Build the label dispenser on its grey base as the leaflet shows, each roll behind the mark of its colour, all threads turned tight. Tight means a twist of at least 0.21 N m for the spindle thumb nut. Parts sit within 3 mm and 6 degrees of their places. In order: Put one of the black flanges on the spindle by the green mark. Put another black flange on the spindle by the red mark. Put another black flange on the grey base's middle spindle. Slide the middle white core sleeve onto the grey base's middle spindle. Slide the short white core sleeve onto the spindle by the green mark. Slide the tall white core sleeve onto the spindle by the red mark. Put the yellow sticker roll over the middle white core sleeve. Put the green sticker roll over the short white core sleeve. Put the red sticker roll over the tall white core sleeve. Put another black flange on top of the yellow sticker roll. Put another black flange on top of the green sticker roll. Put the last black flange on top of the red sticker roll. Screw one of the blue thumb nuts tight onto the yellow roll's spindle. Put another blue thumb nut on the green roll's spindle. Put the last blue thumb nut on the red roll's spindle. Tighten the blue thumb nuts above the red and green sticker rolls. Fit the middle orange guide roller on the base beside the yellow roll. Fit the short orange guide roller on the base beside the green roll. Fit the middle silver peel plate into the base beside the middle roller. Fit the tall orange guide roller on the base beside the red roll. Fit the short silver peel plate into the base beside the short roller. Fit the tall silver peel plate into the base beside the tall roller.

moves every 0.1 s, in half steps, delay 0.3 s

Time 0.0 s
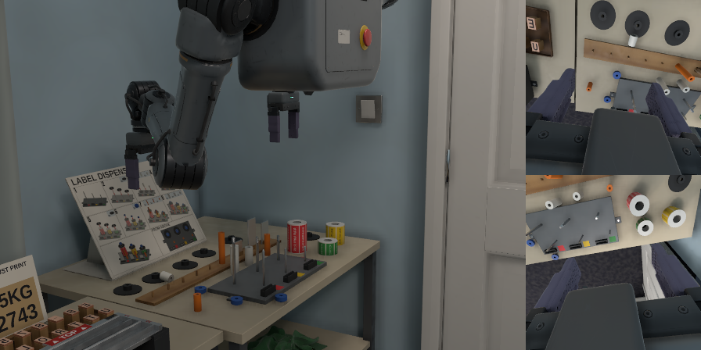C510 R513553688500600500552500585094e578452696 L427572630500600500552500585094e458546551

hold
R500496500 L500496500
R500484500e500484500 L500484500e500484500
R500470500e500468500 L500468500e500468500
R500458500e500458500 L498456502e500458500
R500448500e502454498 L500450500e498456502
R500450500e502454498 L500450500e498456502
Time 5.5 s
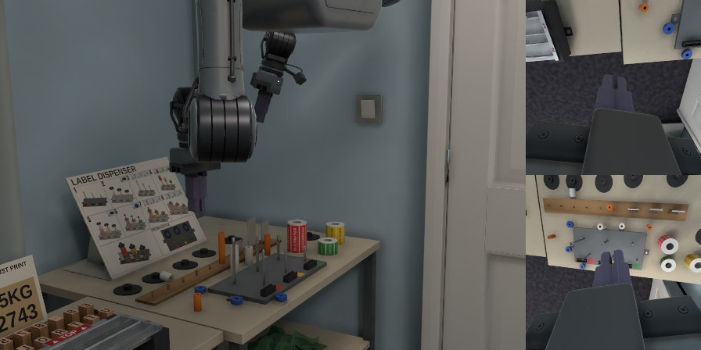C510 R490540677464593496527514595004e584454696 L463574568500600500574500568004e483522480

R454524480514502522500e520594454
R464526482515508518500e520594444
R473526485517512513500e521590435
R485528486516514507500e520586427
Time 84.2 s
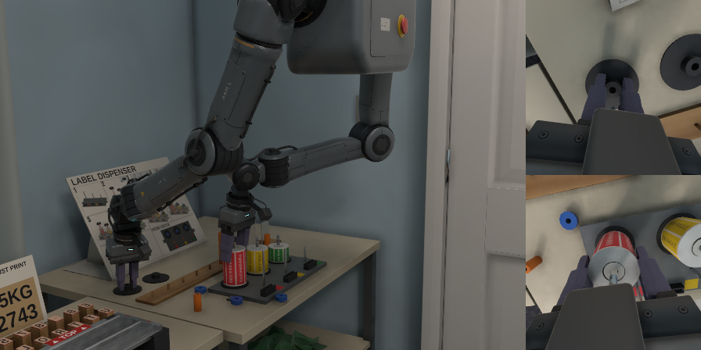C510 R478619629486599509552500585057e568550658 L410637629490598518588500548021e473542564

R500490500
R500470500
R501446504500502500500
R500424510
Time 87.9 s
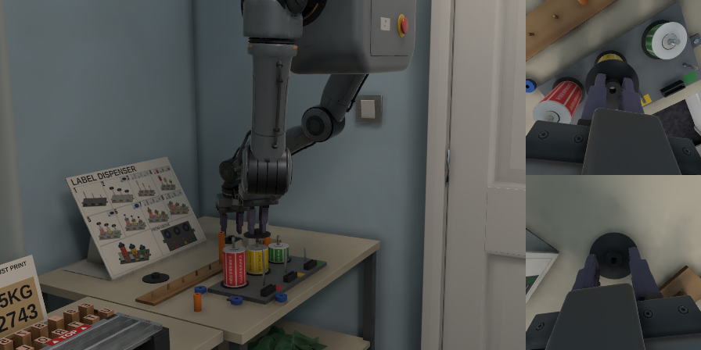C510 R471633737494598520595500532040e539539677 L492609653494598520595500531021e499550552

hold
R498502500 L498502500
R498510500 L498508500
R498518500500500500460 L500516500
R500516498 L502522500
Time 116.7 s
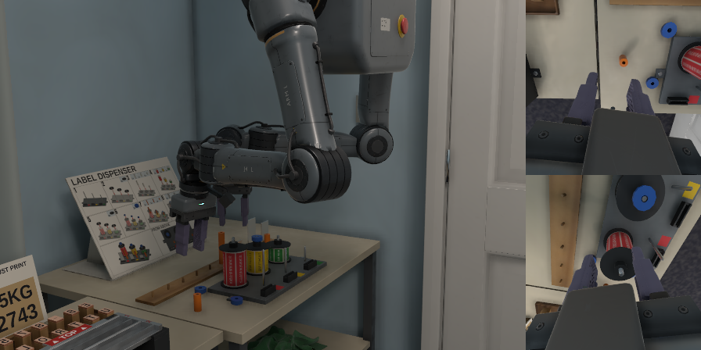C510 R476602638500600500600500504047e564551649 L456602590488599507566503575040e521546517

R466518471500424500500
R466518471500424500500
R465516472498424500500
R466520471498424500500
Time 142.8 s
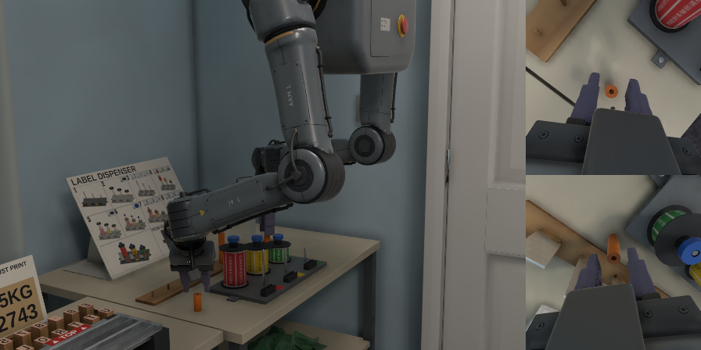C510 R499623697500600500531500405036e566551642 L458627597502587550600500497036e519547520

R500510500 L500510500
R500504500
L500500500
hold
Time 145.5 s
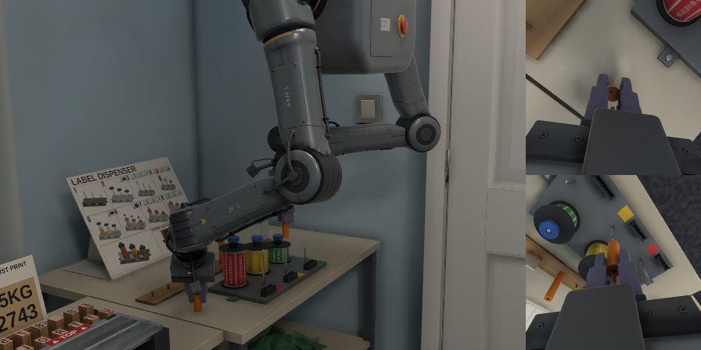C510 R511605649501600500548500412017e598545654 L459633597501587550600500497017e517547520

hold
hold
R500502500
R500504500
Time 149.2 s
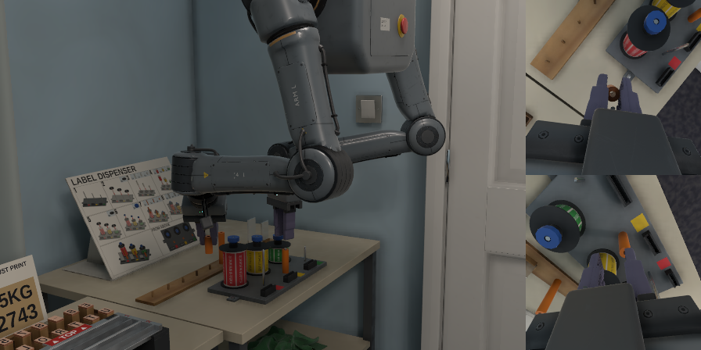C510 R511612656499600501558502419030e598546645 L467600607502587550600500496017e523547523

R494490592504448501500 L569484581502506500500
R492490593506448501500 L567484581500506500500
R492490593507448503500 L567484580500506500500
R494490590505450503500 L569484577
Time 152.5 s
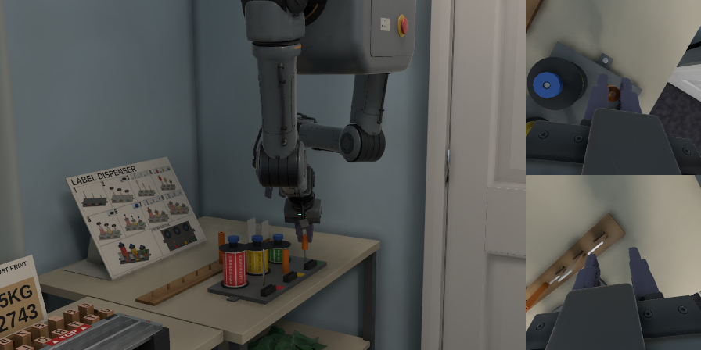C510 R506602729488599507588507548040e561551649 L526621675510587549598500480017e507548562

Le480500503
R500502500 L500502500e468498506
R493508497500492498500 L498514500e479498508
R491514494499484496500 L500526500e494496509
R493510495499486496500 L500522500e490496510
Le479496508
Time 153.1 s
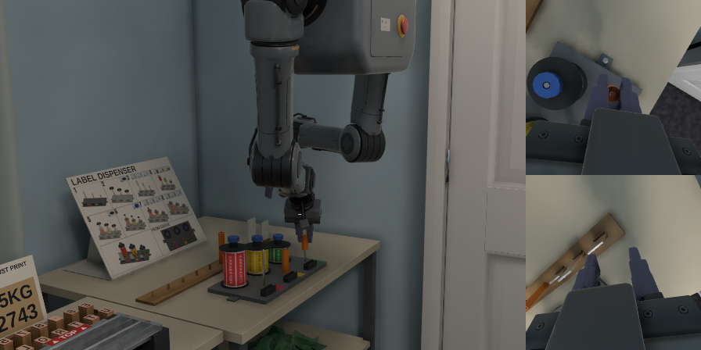C510 R506603729488599507588507548040e561551649 L526621675509587549598501480017e503548563

R498502498500498500518 Le475496507
R490516492499482496500 L500512500
R478536481498458488500 L500526498
R472546479496448487500 L500524500e496496511
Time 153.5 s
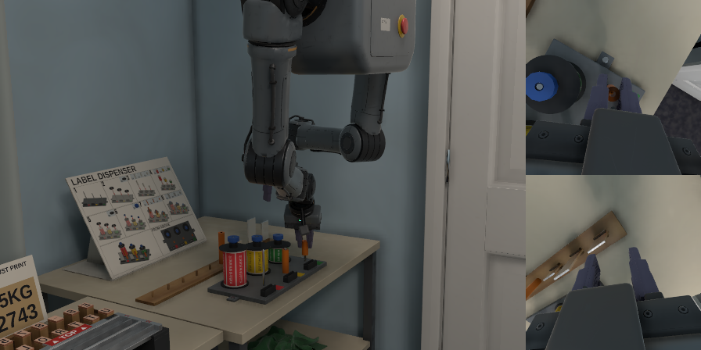C510 R505605728490599506583505555040e561551651 L526625675509587549598500480017e500548565

R470548479496448487500 L500516500500500500513e490496510
R479544483496462491500
R492536491497482496500
R499524496
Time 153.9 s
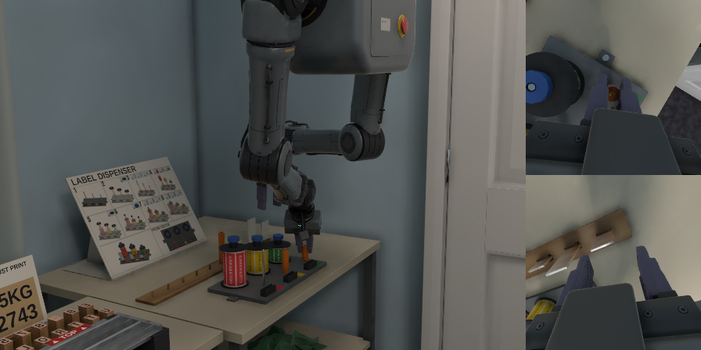C510 R500613724497600502563501578058e561550658 L526629675509587549598500480017e498547568

hold
R498500500
hold
L500484500
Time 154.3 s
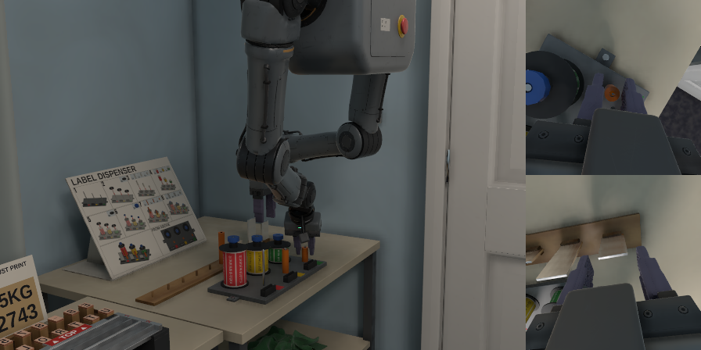C510 R498619722500600500552500585058e561550661 L526630675510587549598500480030e498547568

L500462500
L490438500500498500500
L476418500500494500506
L447426501498488500500
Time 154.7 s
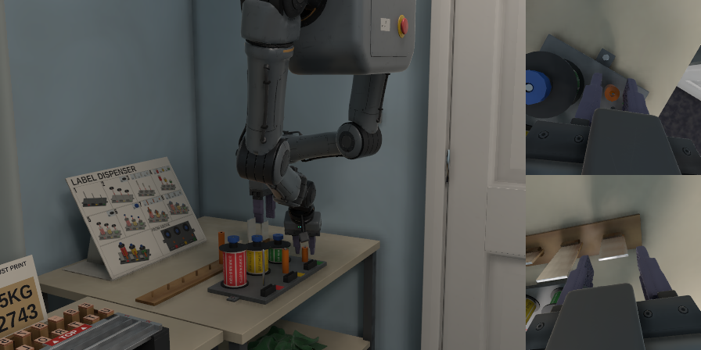C510 R498619722500600500552500585058e561550661 L526627675510587549598500480030e497547566

L419448502498480498500
L403466503498476498500
L397478502498474500500
L397482502498474502500
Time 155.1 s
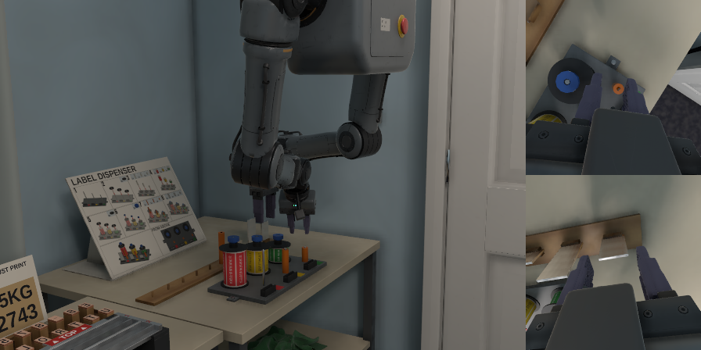C510 R498619722500600500552500585058e560550661 L518612675506587549599500487030e494548561

L397482504500474502500
L395484502500472500500
L395486502502472500500
L401498501502476502500e472492505
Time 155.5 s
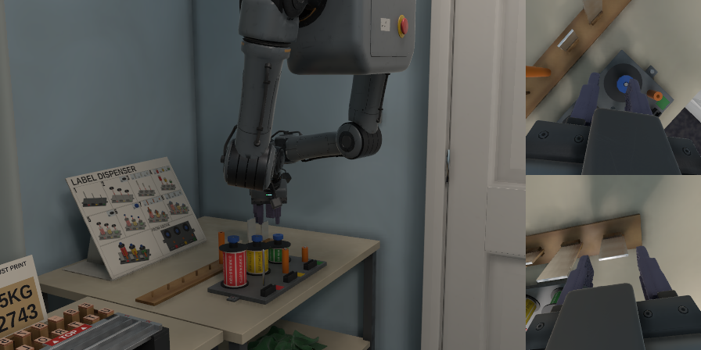C510 R498619722500600500552500585058e561550661 L498607675498588548600500504036e491548559

L409516502502478502500
L438530503502484502500
L474540501500492500500
L496528499
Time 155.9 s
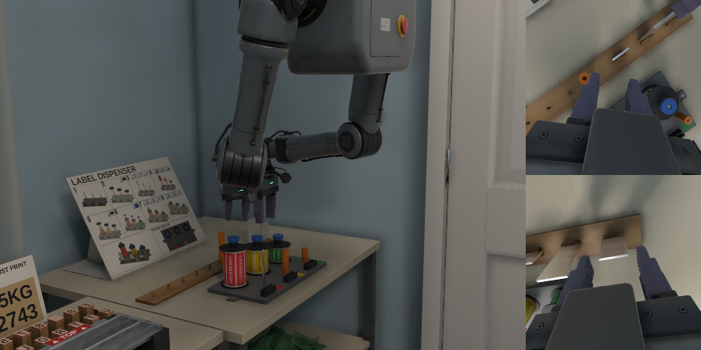C510 R498619722500600500552500585058e561549661 L473605676487587548597500526036e485546560

L500510500
hold
hold
hold
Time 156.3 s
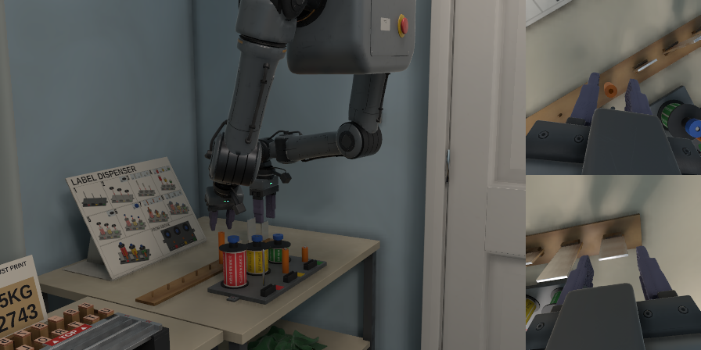C510 R498619722500600500552500585058e561549661 L467612676485587547595500531036e484546562

hold
hold
L502500500
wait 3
R498522500 L500518500
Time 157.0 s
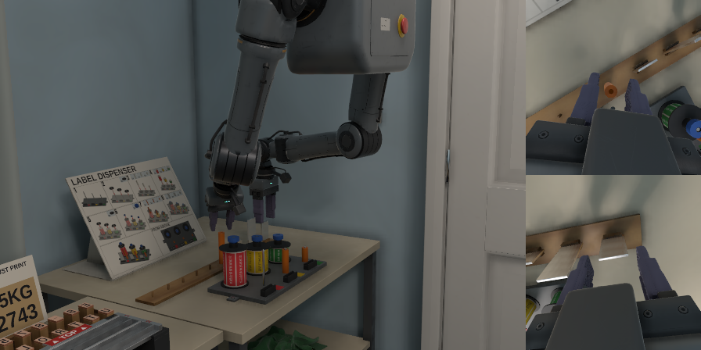C510 R498619722500600500552500585058e561549661 L467612676484587547595500531036e484546562

R498542500500500500460 L498536500500500500464
R500538500500500500460 L500534500
R502522500500500500460 L500520500
R500510500500500500460 L500510500
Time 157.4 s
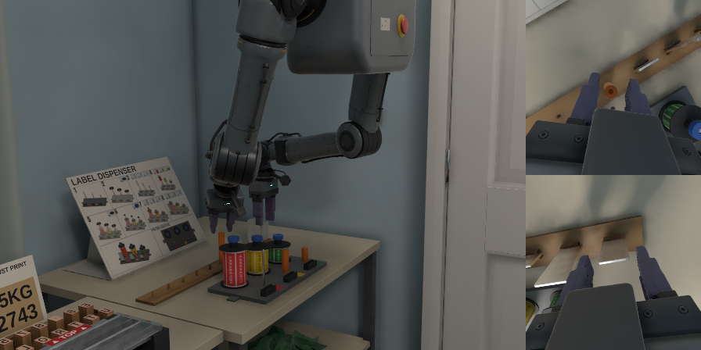C510 R497623722500600500552500585058e561549661 L467615676484587547595500531036e484546562

R500504500500500500460
hold
hold
hold
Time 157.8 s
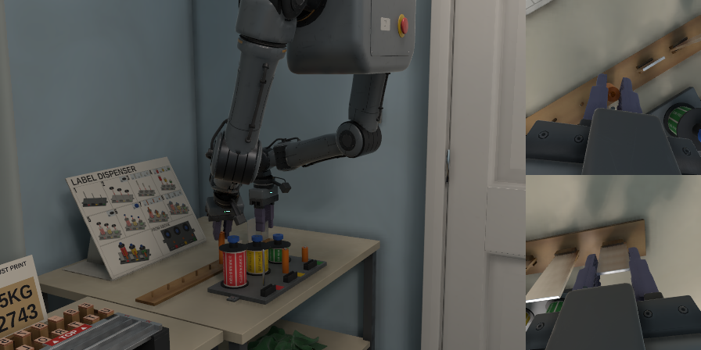C510 R498627722500600500552500585039e561549664 L467619676484587547595500531017e484546564

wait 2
L500482498
L502460498
L505434493
L509418482
L523422459500504500500
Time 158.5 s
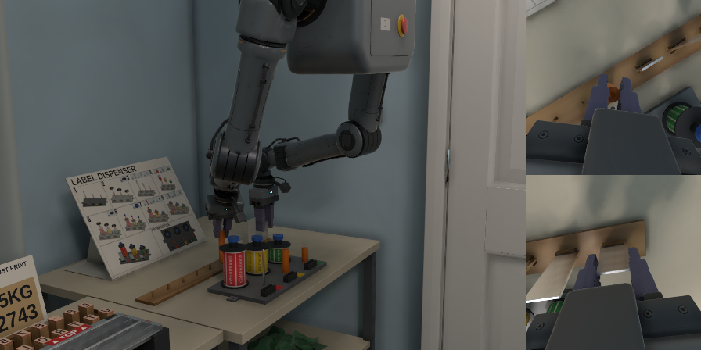C510 R497627722500600500552500585039e561549664 L467614676485587547595500531016e484546562

L538440438500506500500
L548454425500508500500
L551462420500508500500
L550466418500508500500
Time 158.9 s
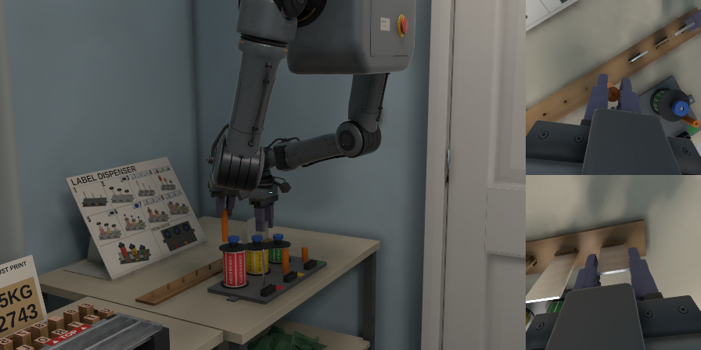C510 R497627723500600500552500585039e561549664 L472598667486587548596500529016e486548551

L550466418500510500500
L552466418500510498500
L552468418500508498500
L550476418500508500500e478480423
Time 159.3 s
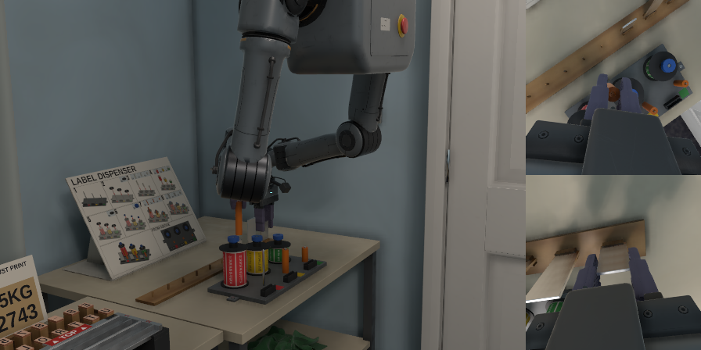C510 R497627723500600500552500585039e561549664 L482591652488587549597500524016e489549537

L548488425500508500500e457472430
L533516447500506500500
L519544472
L506546489500502500500
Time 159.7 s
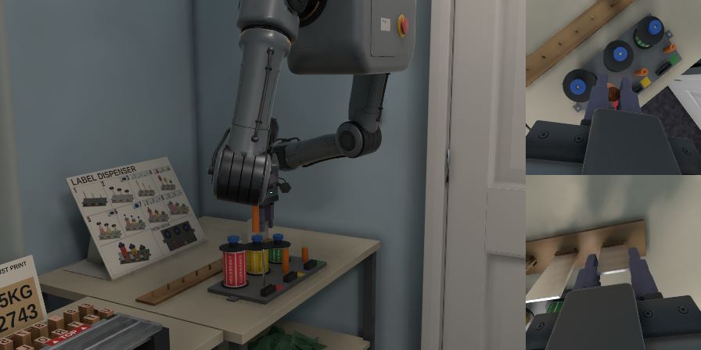C510 R497627723500600500552500585039e561549664 L493584634491587549599500517016e488547519

L503532495
hold
L498504500
hold
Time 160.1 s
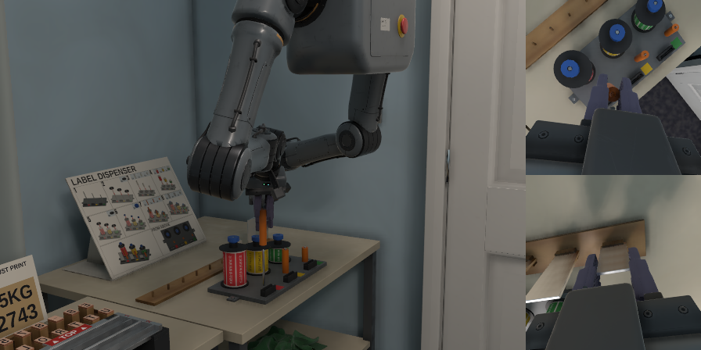C510 R497627723500600500552500585039e561549664 L497592628493587550599500515016e480542513

hold
L500508500
L500516500
L500514500
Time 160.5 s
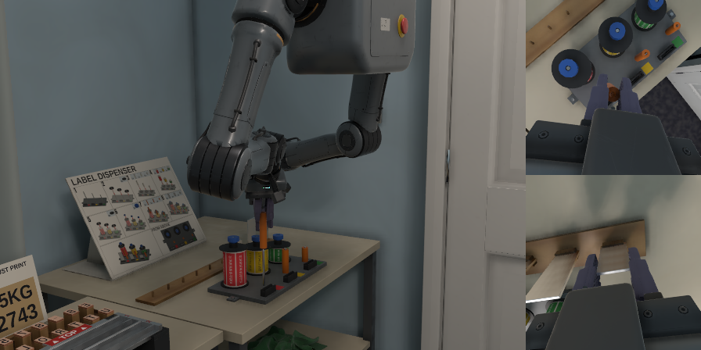C510 R497627723500600500552500585039e561549664 L497593628493587550599500515016e480542513

L500510498
L500506500
hold
L502500500
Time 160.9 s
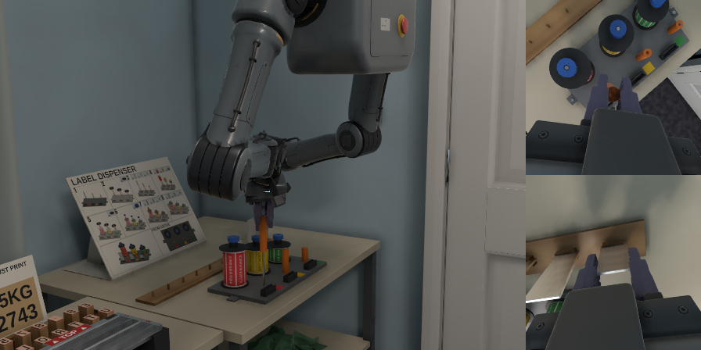C510 R497627723500600500552500585039e561549664 L496596628493587549599500515016e479542513

hold
hold
L500520500
L500544500
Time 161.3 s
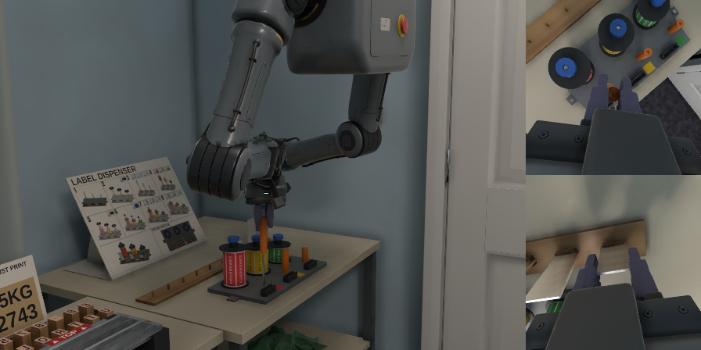C510 R497627723500600500552500585039e561549664 L497596628493587549599500515016e479542513

L500566500
L500576500
L500568498
R502500500 L500552498
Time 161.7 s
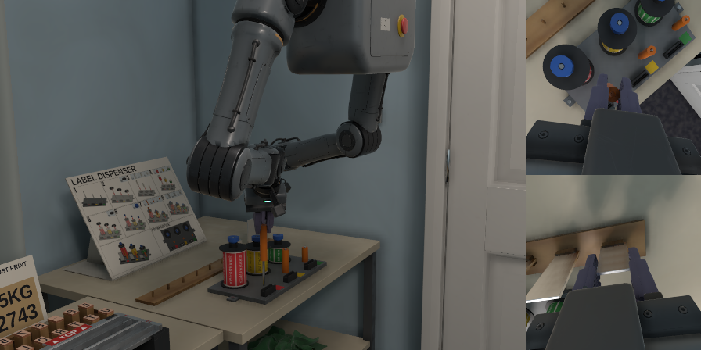C510 R497627723500600500552500585039e561549664 L497605628493587549599500515017e480543514

R502484500 L500532500
R502462498 L502516500498500500513
R501434492 L500506500
R502416479
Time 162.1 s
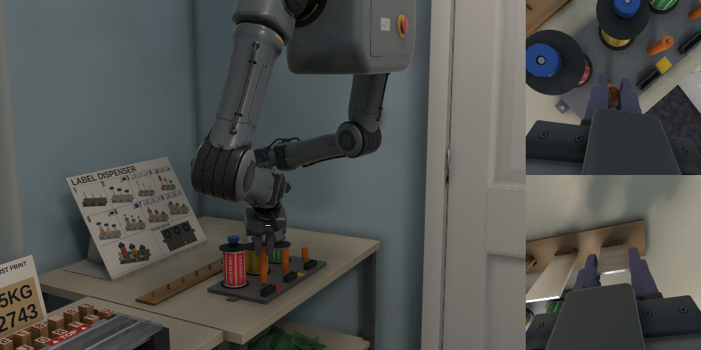C510 R498625722500600500552500585039e561549663 L497617628493587550599500515017e481544516

R509428450
R516452420
R519474401
R518486397 L500498498
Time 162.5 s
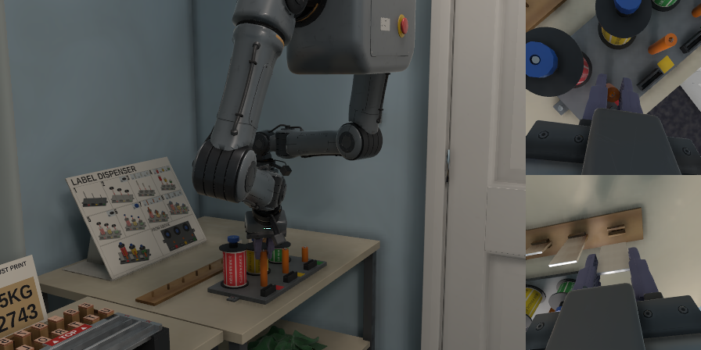C510 R498610717499600500552500585039e561550653 L496617628493587549599500515030e481544517

R518492397 L500486498498500498500
R518492397 L502472498491500497500
R518492397e555490454 L504454497475500496500
R519492399 L503438493459500495500
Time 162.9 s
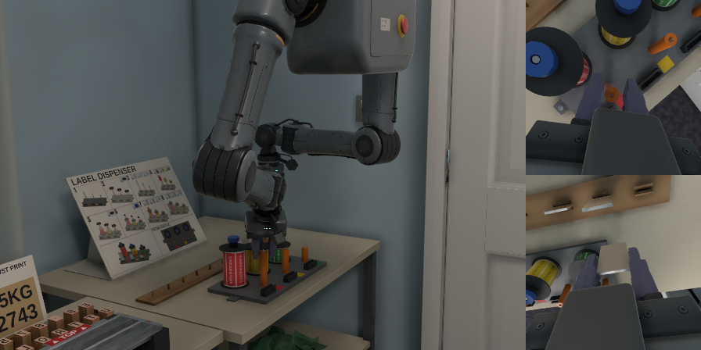C510 R502605698500600500552500585039e569551642 L497617628493587549599500515030e481544517

R519492401 L496436487457502496500
R521492399 L489446472463506496540
R520492397 L473468450480514502540
R518492397 L454484435497520507540
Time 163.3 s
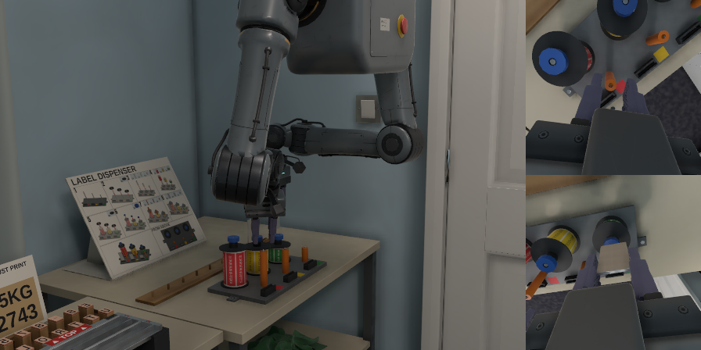C510 R507603673500600501552500585039e586548632 L496604626496597526599500514030e496549523

R514496396 L444494425501524508540
R517504400 L446496424495526509540
R518526418 L451496429485526505540
R511550435 L453498429475522498540
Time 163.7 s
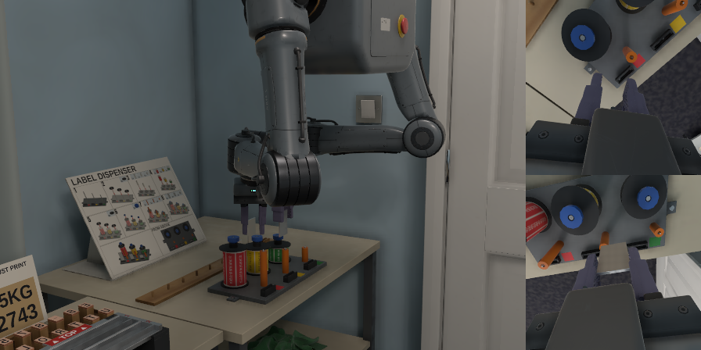C510 R510602652500600500552500585039e597545634 L489599615496598519600503502030e509548521

R506570464 L468500443475516494527e575498570
R500576490 L479498461479512496500
R496560503 L489498484487506496500
R498536502 L497500496
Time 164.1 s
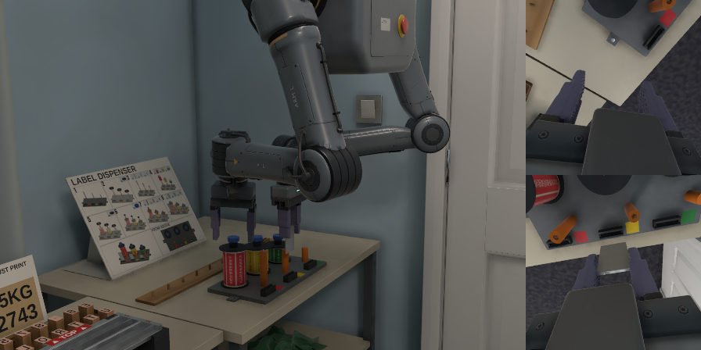C510 R514611635500600500552500585039e601545652 L478599598499600505598502483085e529546526

R500518502
hold
hold
hold
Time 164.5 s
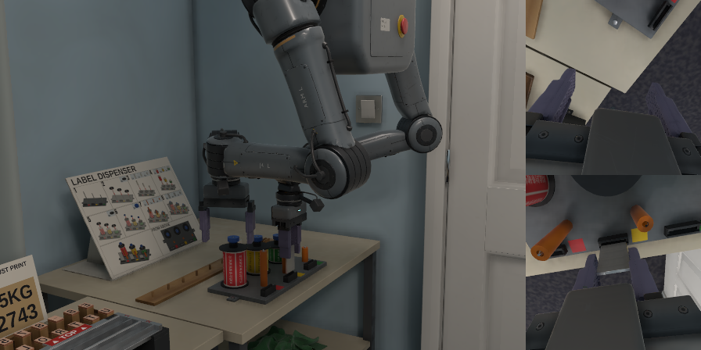C510 R514621635500600500552500585039e599545656 L477599596500600500598500480093e531546530

L500500500
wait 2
R500502498
R500506498
R500510500
R500514500
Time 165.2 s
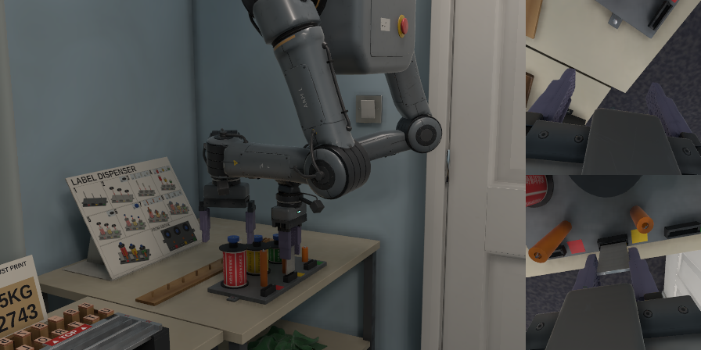C510 R514621635500600500552500585039e598545656 L477599596500600500598500480093e531546530

R500518500
R500516500
R500512500
R500508500
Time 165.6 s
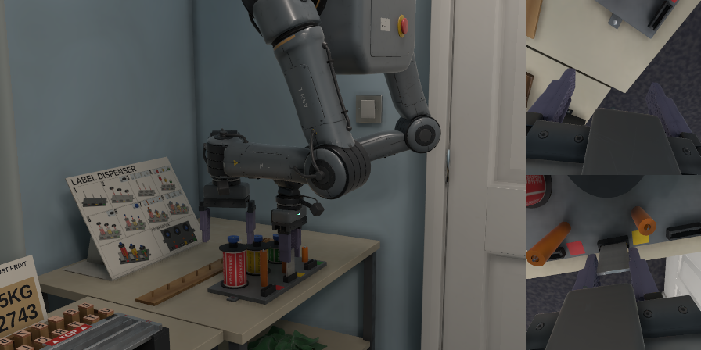C510 R514623635500600500552500585039e597545658 L477599596500600500598500480093e531546530

hold
hold
R500502500500500498513
hold
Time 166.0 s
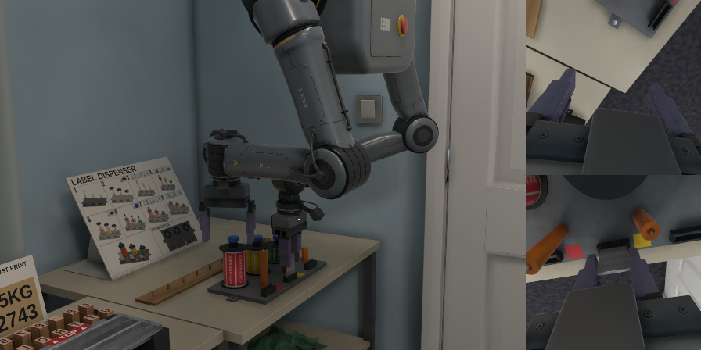C510 R514626635500600500552500585039e597545658 L477599596500600500598500480093e531546530

R500502500500500500500
hold
hold
hold
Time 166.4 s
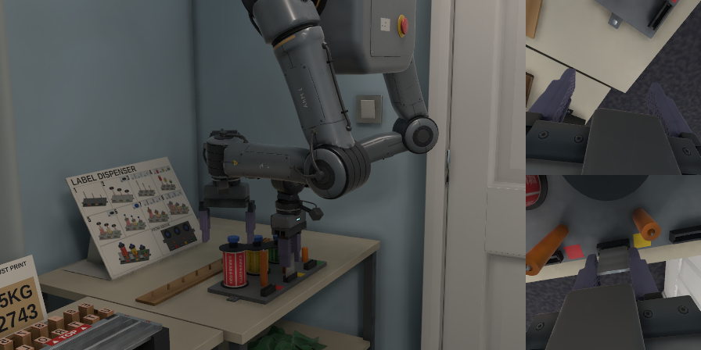C510 R514625635501600500552500585039e596546657 L477599596500600500598500480093e531546530

R500488500
R502470500
R497448505
R489426516
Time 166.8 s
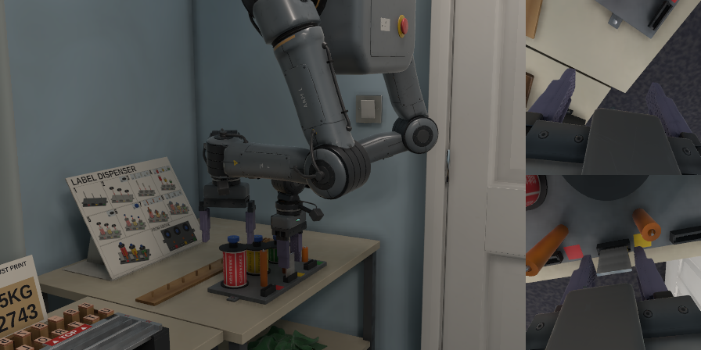C510 R514625635500600500552500585052e597546657 L477599596500600500598500480093e531546530

R474430539500500500506
R457456567
R446480585
R443492589
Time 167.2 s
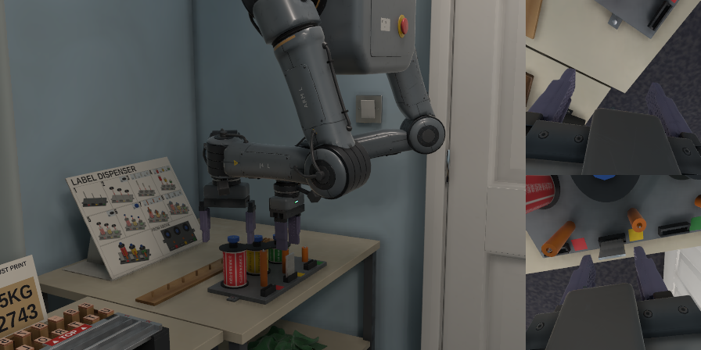C510 R511611639500600499552500585052e599545647 L477599596500600500598500480093e531546530

R443498589
R441500590
R441500592
R441498592
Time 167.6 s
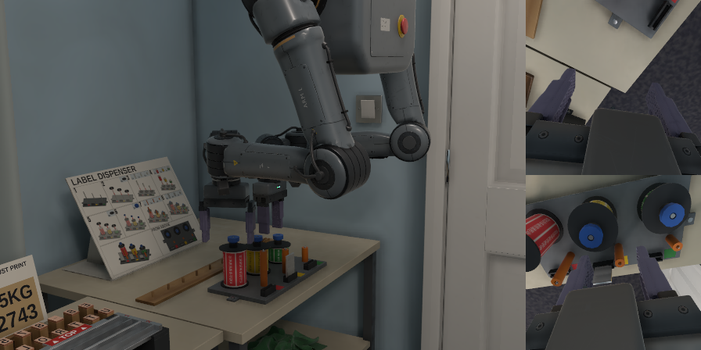C510 R499609658500600499552501585058e585549638 L477599596500600500598500480093e531546530

R443502589
R443510589
R452532575
R468562550
